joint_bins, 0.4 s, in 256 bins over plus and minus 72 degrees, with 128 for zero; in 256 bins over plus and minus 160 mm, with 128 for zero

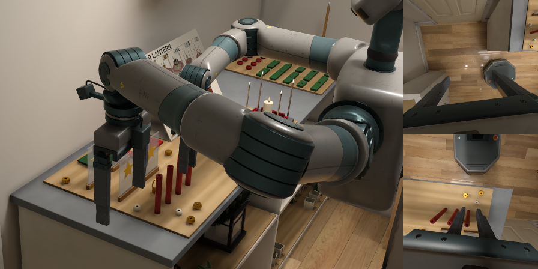R joints 85 26 -93 115 -97 87 98, 507 -60 160, 1 -1 -100, 14 99 -1, 33. L joints -7 113 17 118 114 -88 32, 426 478 391, 0 0 -100, 0 -100 0, 128. Torso joints 785. Base. Camera -44 1377 1068, 30 -83 -47, -92 -38 8

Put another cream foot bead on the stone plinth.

118 123 121 121 116 121 121 66 128 128 128 128 128 128 128 255 129 128 128 128
